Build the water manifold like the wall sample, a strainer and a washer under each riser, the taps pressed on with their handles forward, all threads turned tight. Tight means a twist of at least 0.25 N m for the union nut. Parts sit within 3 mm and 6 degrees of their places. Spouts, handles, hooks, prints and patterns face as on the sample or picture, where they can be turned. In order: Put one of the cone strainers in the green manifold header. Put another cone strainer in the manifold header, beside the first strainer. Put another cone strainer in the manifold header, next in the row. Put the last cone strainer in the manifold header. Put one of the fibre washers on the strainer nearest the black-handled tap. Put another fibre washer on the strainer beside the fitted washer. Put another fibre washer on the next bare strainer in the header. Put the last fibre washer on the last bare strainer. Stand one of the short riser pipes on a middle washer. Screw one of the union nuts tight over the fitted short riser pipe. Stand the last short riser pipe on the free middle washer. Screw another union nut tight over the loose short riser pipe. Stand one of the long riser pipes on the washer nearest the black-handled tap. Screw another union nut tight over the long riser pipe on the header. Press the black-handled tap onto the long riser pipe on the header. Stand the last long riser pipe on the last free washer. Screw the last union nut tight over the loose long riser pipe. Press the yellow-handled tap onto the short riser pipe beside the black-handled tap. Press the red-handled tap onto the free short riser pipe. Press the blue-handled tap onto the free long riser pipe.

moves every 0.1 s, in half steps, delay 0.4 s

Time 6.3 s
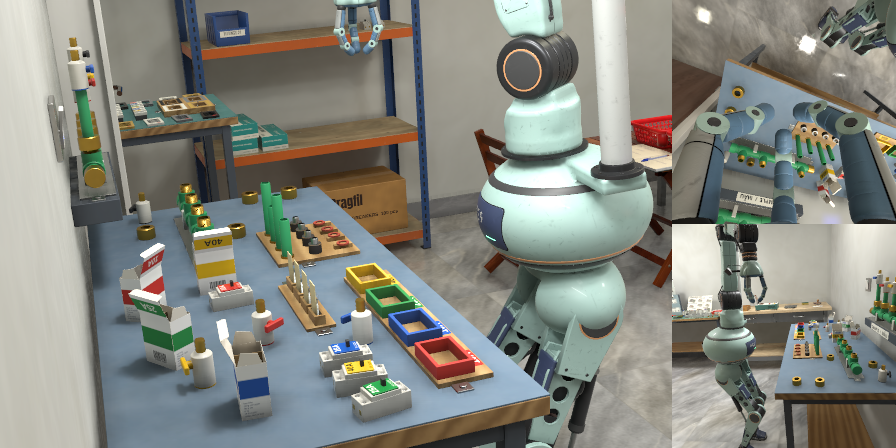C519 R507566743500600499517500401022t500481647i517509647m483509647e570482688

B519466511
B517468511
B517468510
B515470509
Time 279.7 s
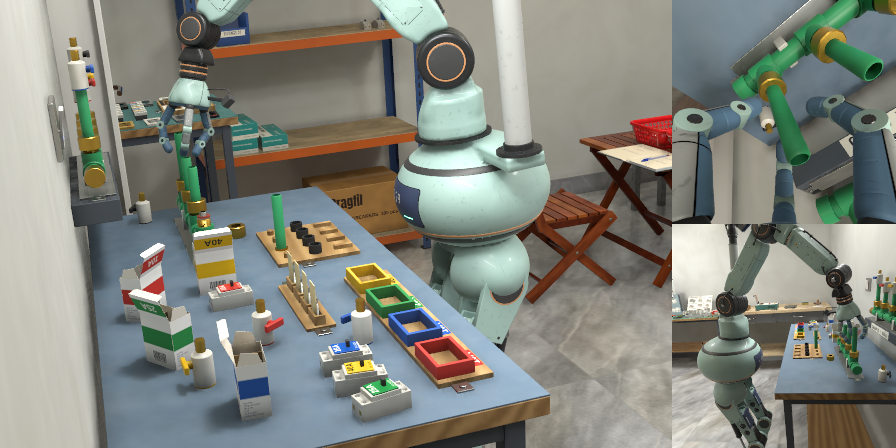C519 R411607716480597483428474435049t500468646i528516646m472517647e495499723

R481482509506468494500
R478498512501464498500
R475506513500464500500
R473510513499464502500
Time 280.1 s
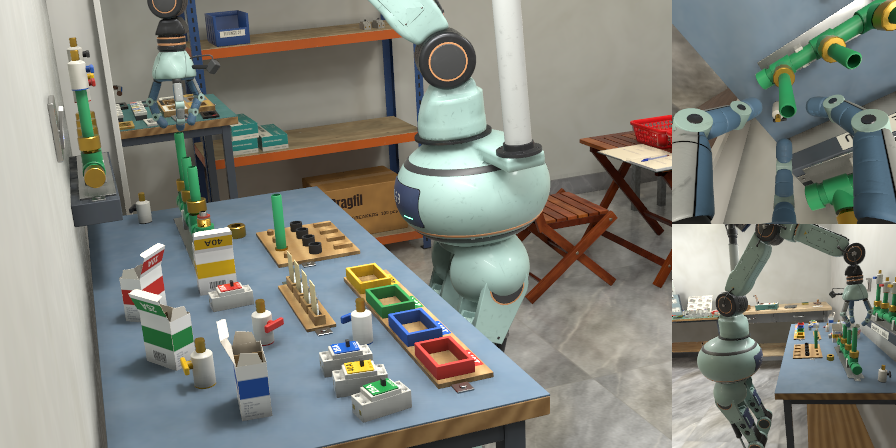C519 R410593717497600498433497426049t500468646i528516646m472517647e494500720

R473510513499464504500
R473510513501464504500
R473512513501464504500
R473512513500464506500
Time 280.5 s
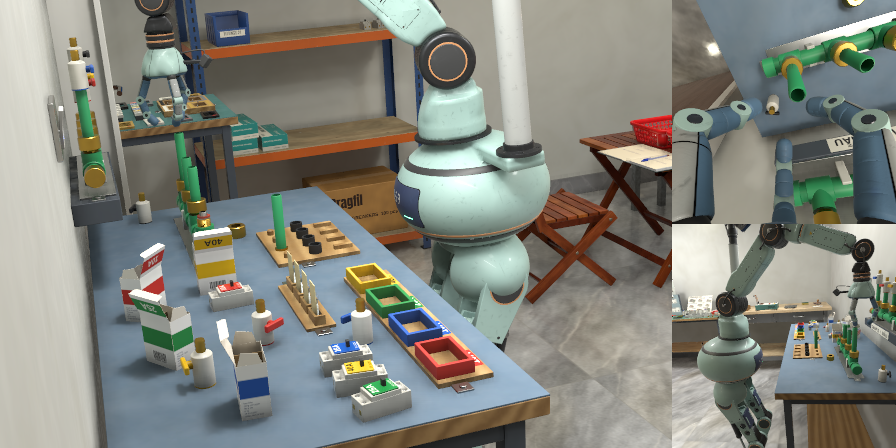C519 R405593720499600499455499411049t500468646i528516646m472517647e489504720

R474512511500464506500
R474514511501464504500
R476516511501464504500
R476518511500464506500
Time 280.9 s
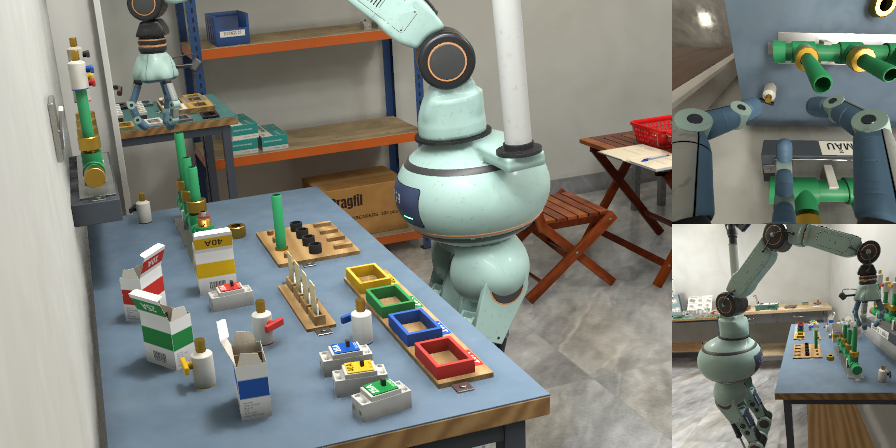C519 R399596722497600498482498402049t500468646i528516646m472517647e485509721

R476518509500466506500
R477524508503464505500
R477526508503464503500
R477534506504464501500
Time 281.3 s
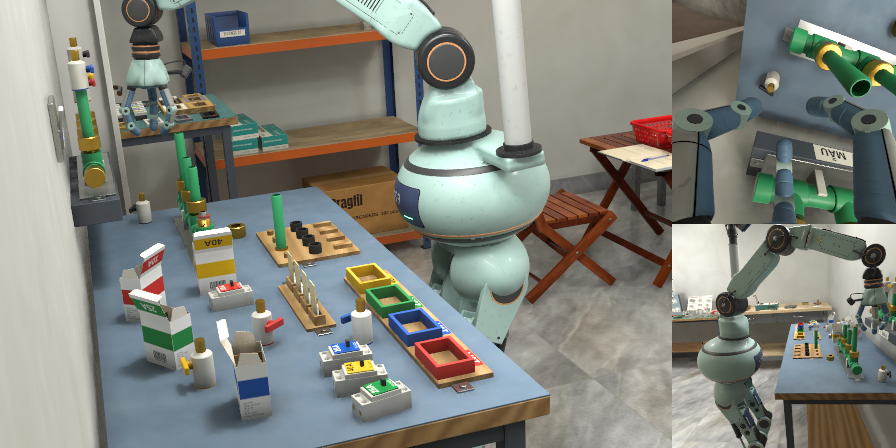C519 R393599725493600497510498400049t500468646i528516646m472517647e481513723

R479540502504464501500
R482546499502466501500
R484552497502466501500
R486556498504468501500
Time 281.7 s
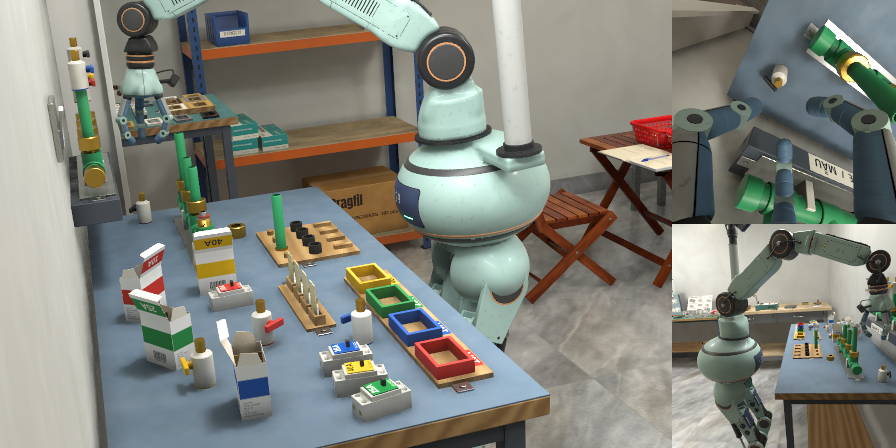C519 R388604727491600497537500407049t500468646i528516646m472517647e477518724

R489560496504474501500
R490554497501482502500
R494540498
R500524500
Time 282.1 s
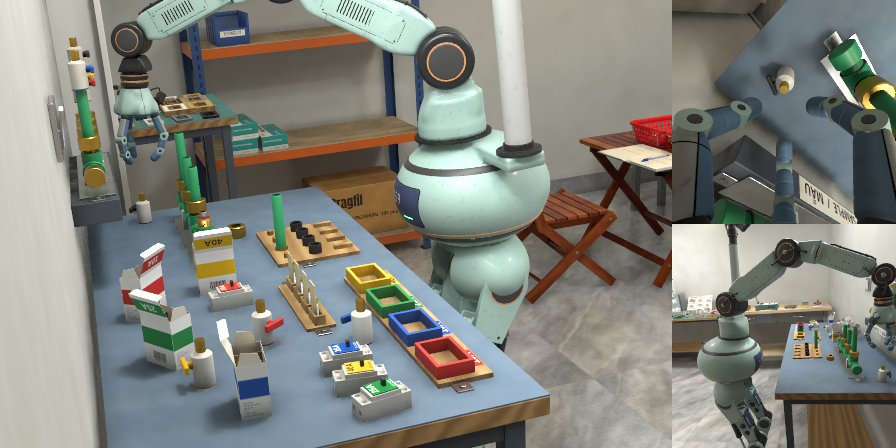C519 R384615726492600496560502420049t500468646i528516646m472517647e472526725

R501508498
hold
R500500500
Rt500501500i498499500m502499500
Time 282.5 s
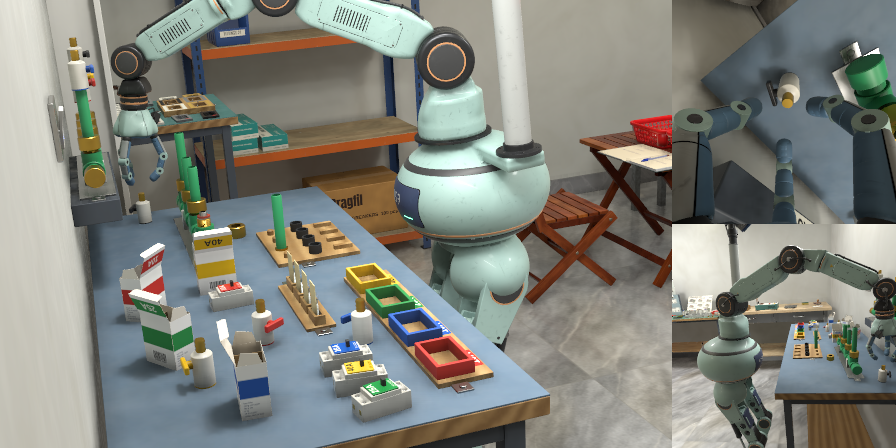C519 R382625726492600497568503427049t500468646i528516646m472517647e469532724

R502506501t500504499i494496498m507496498
R505516497t500500501i499500500m501499500
R505528497500504500500t500507498i490494497m510494497
R504536499500508500500t500499501i501501501m499500501
R502538501498514499500t500500501m498501501
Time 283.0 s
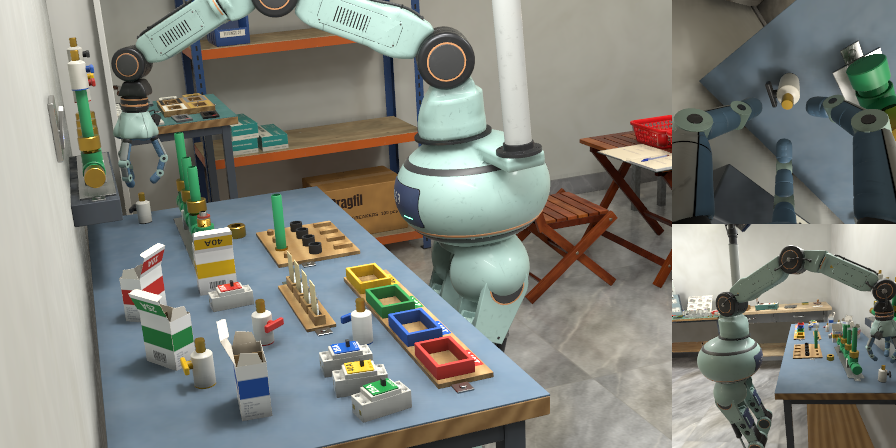C519 R382626726491600497568503427048t500468646i528516646m472516647e469532724

R500534500498524499500t500498501
R498528499498528499500
R498524499498526499500
R498520499498518499500
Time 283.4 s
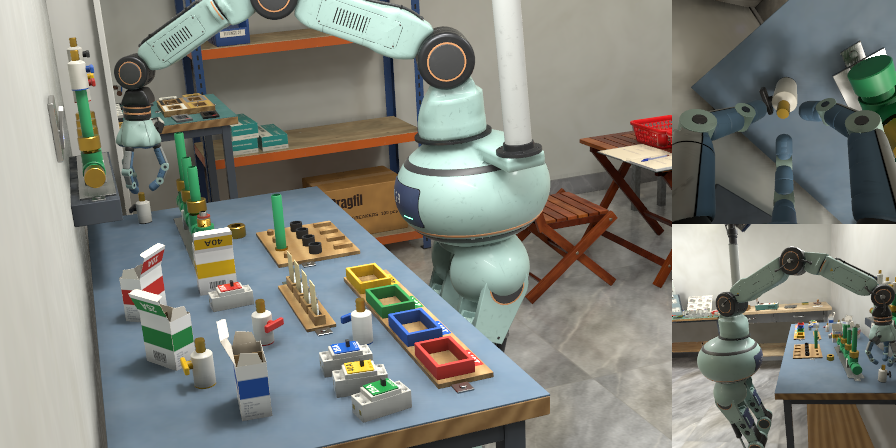C519 R383631726492600497566503425035t500473645i521512645m479512645e468534724

R500516500
R500512500
hold
hold
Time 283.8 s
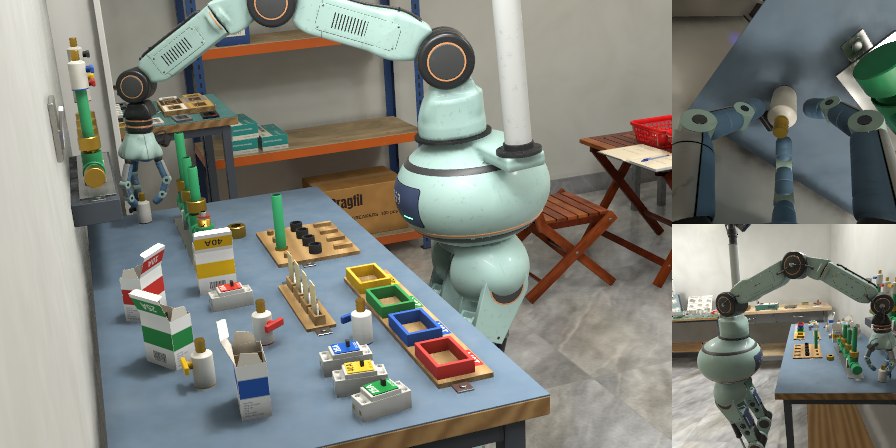C519 R383638725492600497551502414042t500471646i525515646m475514646e466538724

Rt500502500i498499500m502499500
Rt500505500i496498500m504498500
hold
Rt500505500i496498500m504498500
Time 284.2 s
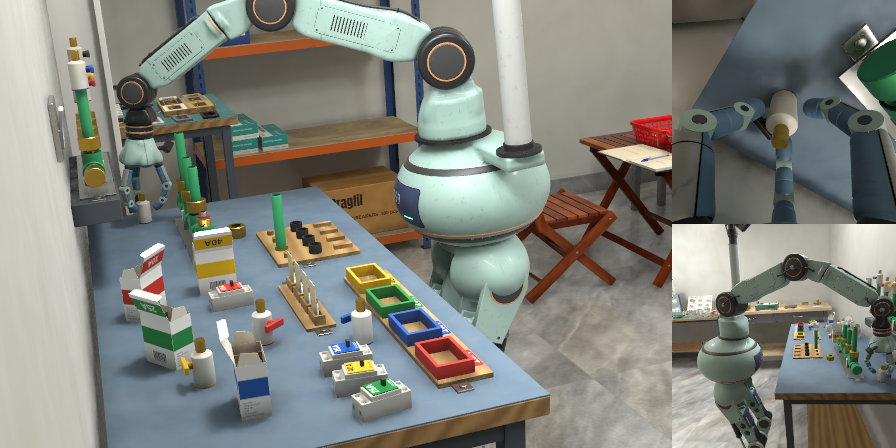C519 R383641725492600497548501412043t500471646i525515646m475515646e466539724

Rt500505500i496497500m504498500
Rt500505500i496497500m504498500
Rt500505500i496497500m504497500
Rt500502499i498499499m502498499
Rt500515492i481489489m519488489
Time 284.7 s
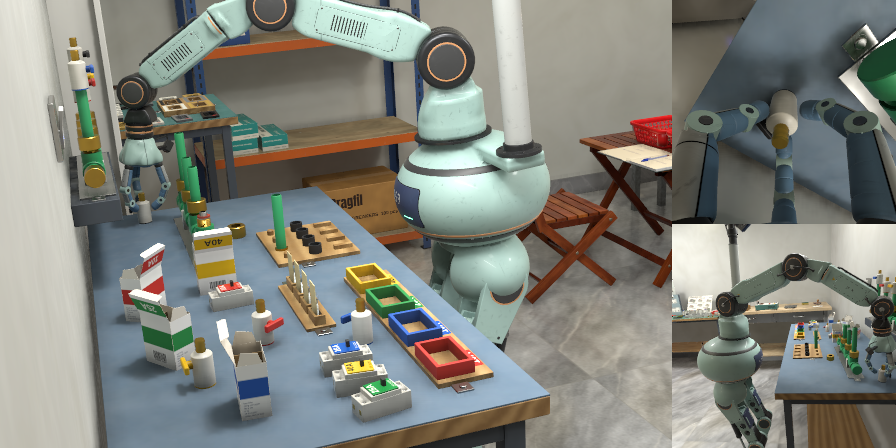C519 R383641725492600497548501412033t500476646i521513646m479513647e466539724

Rt500528483i467481475m534480474
Rt500534477i461477465m540477464
hold
Ri462478466m539477465
R502492501t500532479
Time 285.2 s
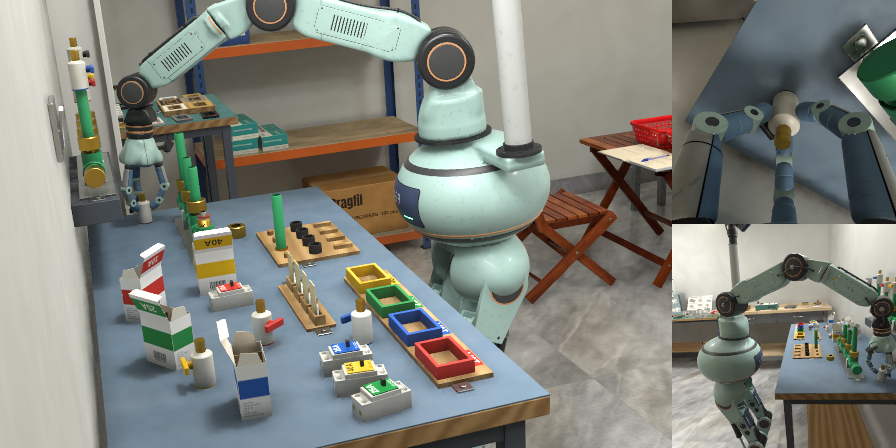C519 R383641725492600497548501412025t500480646i518510646m482511646e466539724

R504482501t500531479
R510464507500502500500
R521446513500504500500
R527434515500516500500
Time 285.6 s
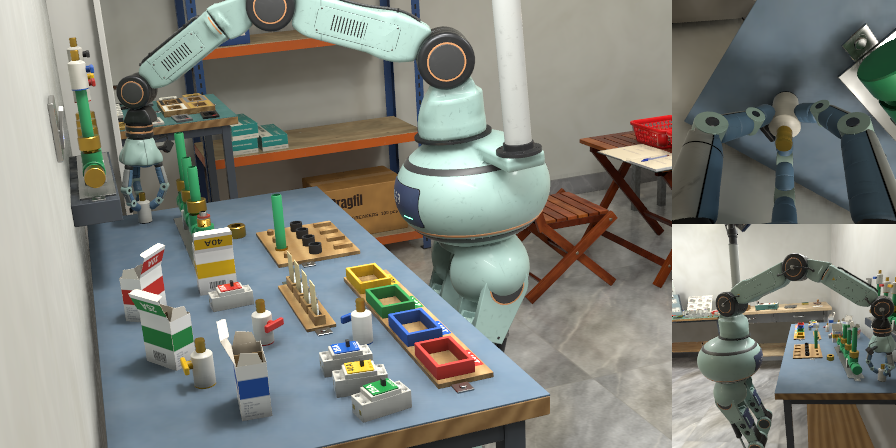C519 R383641725492600497548501412023t500482645i517510645m483511646e466539724

R525432514500530500500
R519438512500536500500
R516444509500536500500
R513452506501538498500
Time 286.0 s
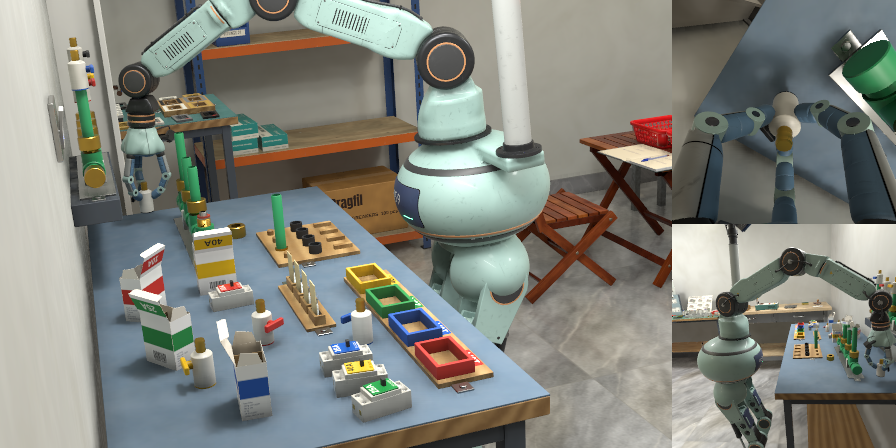C519 R385633727491600497547501412023t500482645i517510645m483511646e469532725

R511456505499538498500
R510460503498538499500
R508462500500538500500
R506466500500536500500
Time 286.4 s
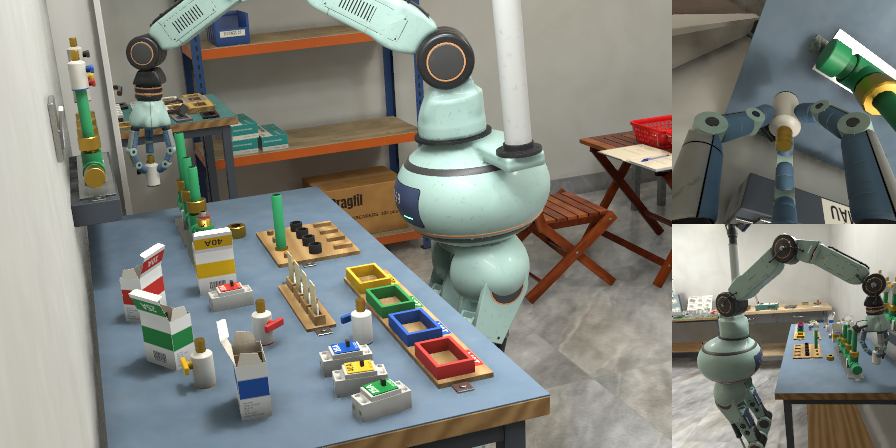C519 R390619730490600499524501403023t500482645i517510645m483511646e475521725

R504466499500538500500
R506468500501538498500
R504468499500538500500t500531480i461479466m538476465
R504470499500538500500
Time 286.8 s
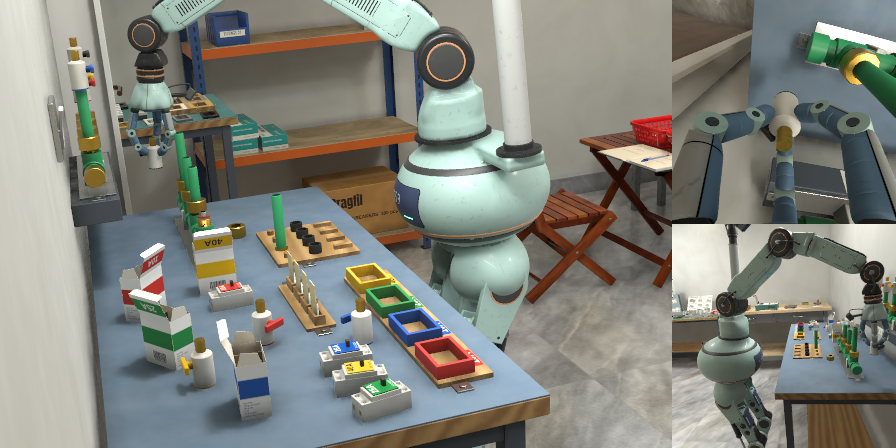C519 R393610730491600501494501400023t500482645i517510645m483511646e479516725

R505472497500538500500
R503474497500536500500
R503472497500536500500
R505470497500538500500
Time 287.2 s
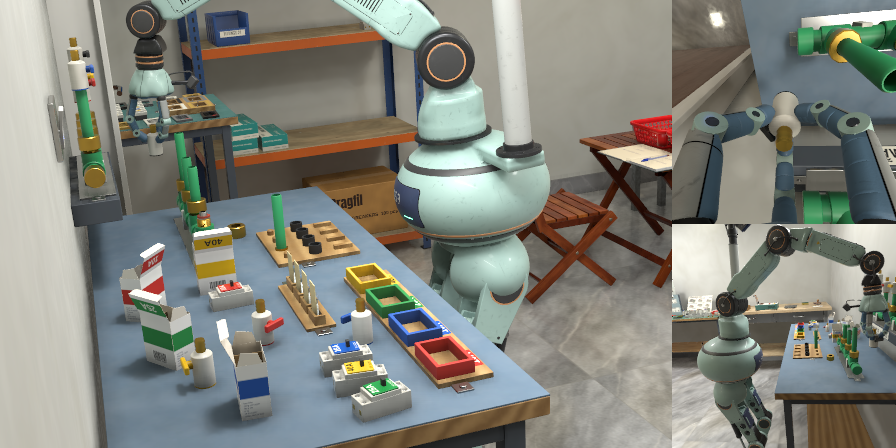C519 R394603730492600504466501406023t500482645i517510645m483511646e481513724

R505472497500538500500
R505474497500538500500
R503474497500538500500
R504474495500538500500
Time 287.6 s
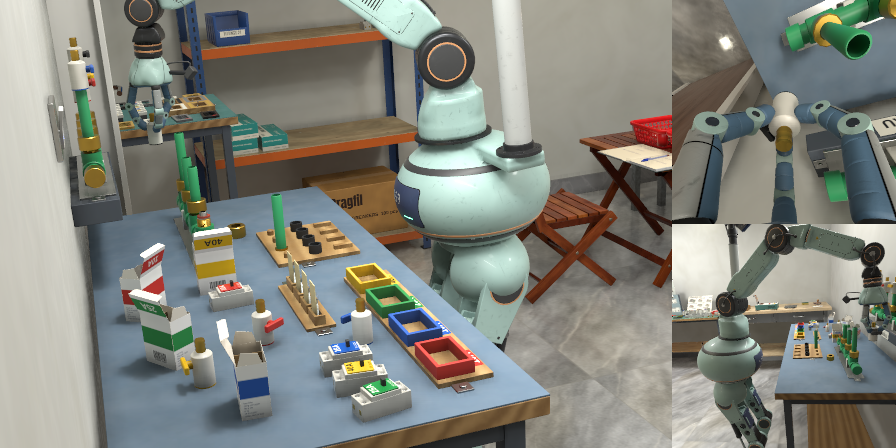C519 R395597730493600506440501420023t500482645i517510645m482511646e482511723

R506476495500538500500
R507476496500538500500
R508478494500536500500
R509480492500538500500
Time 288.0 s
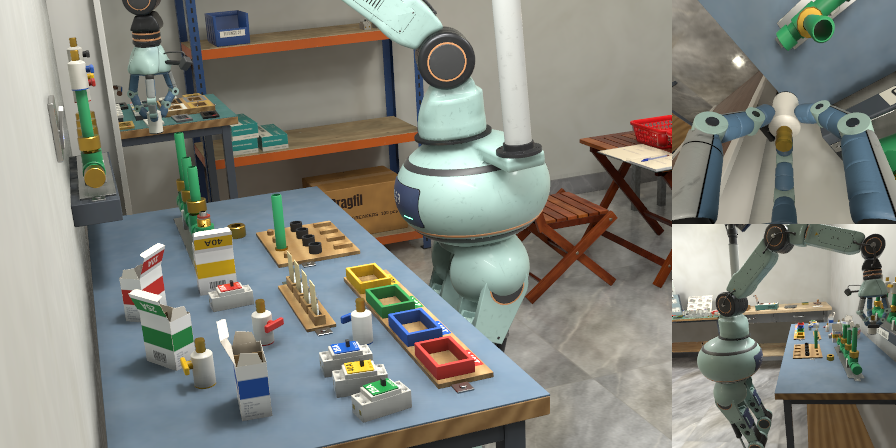C519 R396591729495600508420501441023t500482645i517510645m482511646e483510722

R509482492500538500500
R509482492498538499500
R509484490498538499500
R512486489500536500500
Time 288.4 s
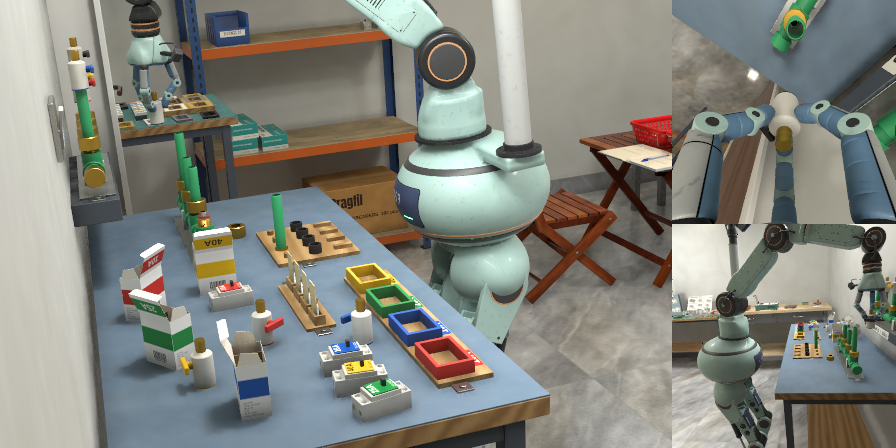C519 R397586728498600509406501466023t500482645i517510645m482511646e484509721

R512488487500538500500
R515490486500538500500
R517494486500538500500
R517496484500538500500
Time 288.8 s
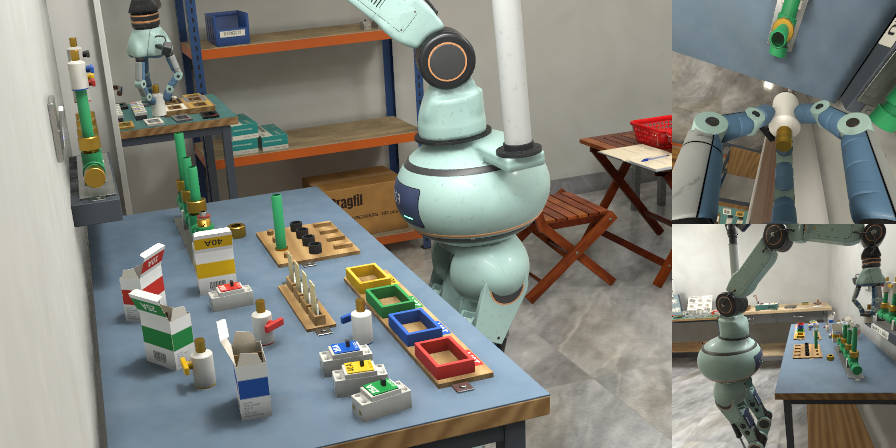C519 R399582726501600509400501495023t500482645i517510645m482511646e485508721

R518498482500538500500
R519500481500536500500
R519500479500536500500
R519502481498536499500
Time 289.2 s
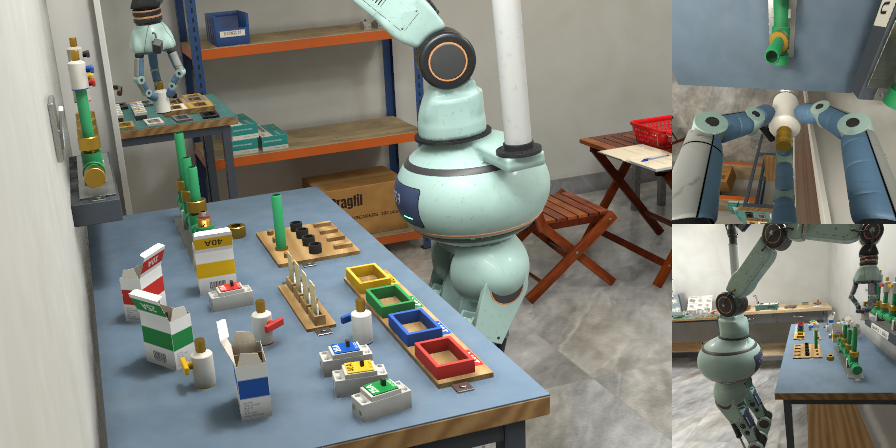C519 R403580723503600509403501524023t500482645i517510645m482511646e487506719

R517504484498534499500
R512510489500524500500
R509516492500514500500
R505514497500506500500
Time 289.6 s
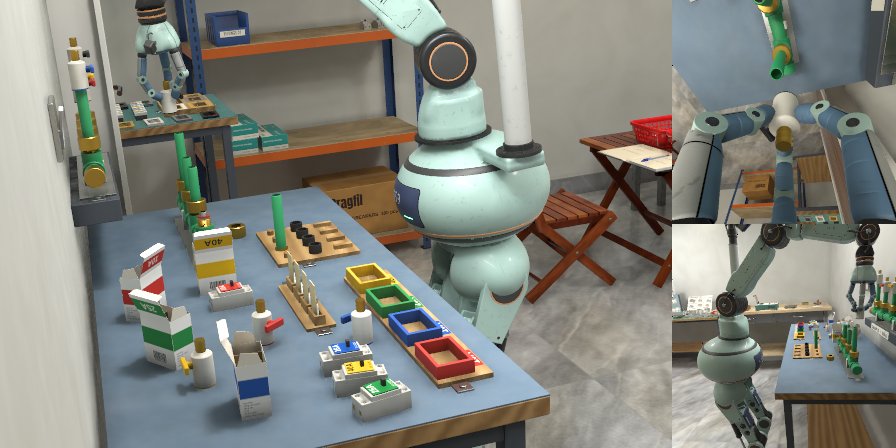C519 R407579719505600508414501550023t500482645i517510645m482511646e489504718

R500504500500502500500
R500500500
hold
hold
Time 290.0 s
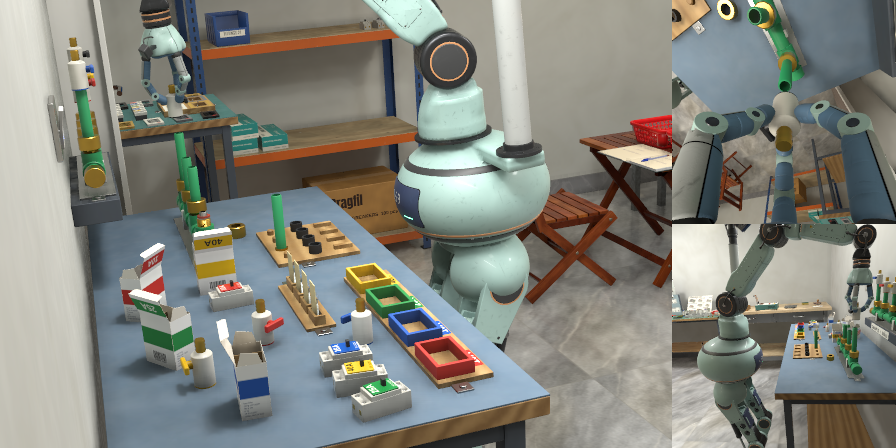C519 R410582716507600506425501566023t500482645i517510645m482511646e491503717

R499502498
R499506496
R499510496
R499510496
R499510496
R501510496
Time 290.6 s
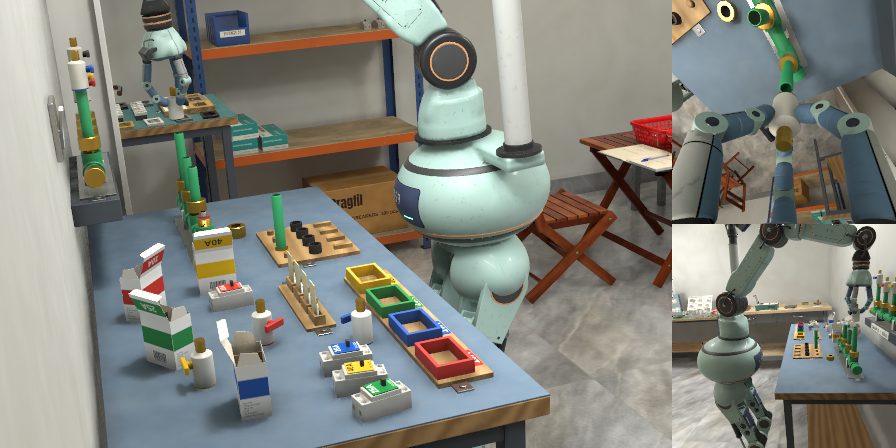C519 R410583716507600506425501567023t500482645i517510645m482511646e491503717

R501510496
R501510498
R500510500
R499510502
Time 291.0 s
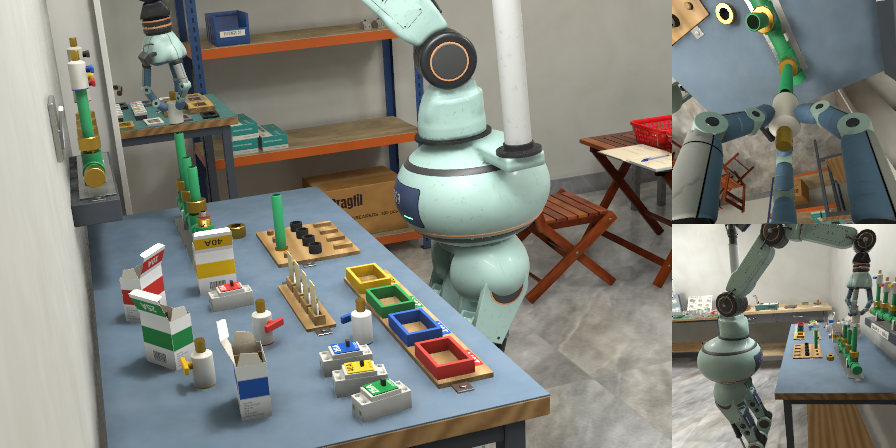C519 R410585715507600506425501566023t500482645i517510645m482511646e490504717

R500510500m539477464
R500510500
R500508500
R500510500
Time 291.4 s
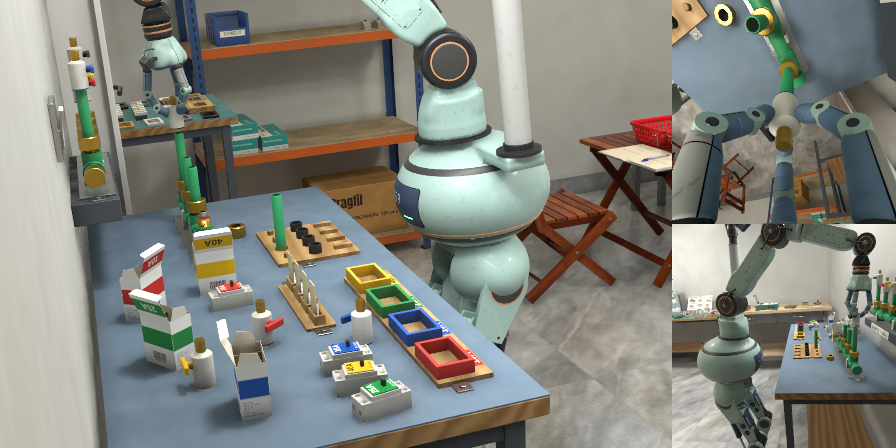C519 R410587715507600506425501566023t500482645i517510645m482511646e490504716

R500510500
R500510500
R500510500
R500510500
